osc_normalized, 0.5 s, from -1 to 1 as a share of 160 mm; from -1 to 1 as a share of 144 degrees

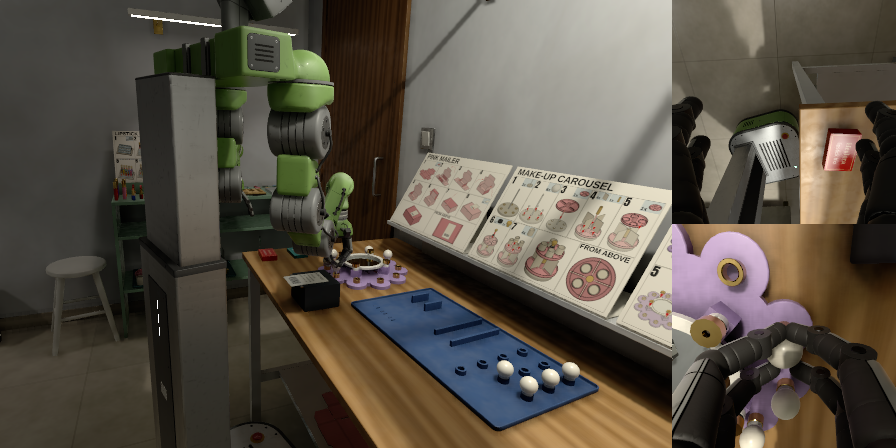R 414 74 68, 0 -1 -100, -96 27 0, 0, tips 19 -4 145, 18 8 146, -18 12 147, -18 -11 147. L 270 564 151, 0 0 -100, 95 -31 0, 126, tips 18 74 147, 18 -74 147, -18 -74 147, -18 74 147. Base. Camera -416 -949 539, 61 76 -25, 79 -62 4

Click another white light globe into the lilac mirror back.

[-0.001, 0.000, -0.069, 0.000, 0.000, 0.000, 1.00, 0.000, 0.000, 0.000, 0.000, 0.000, 0.000, 0.000, 0.000, 0.000, 0.000, 0.000, 0.000, 0.000, 0.000, 0.000, 0.000, 0.000, 0.000, -1.00, 0.000, 0.000, 0.000, 0.000, 0.000, 0.000, 0.000, 0.000, 0.000, 0.000, 0.000, 0.000, 0.000, 0.000, 0.000]
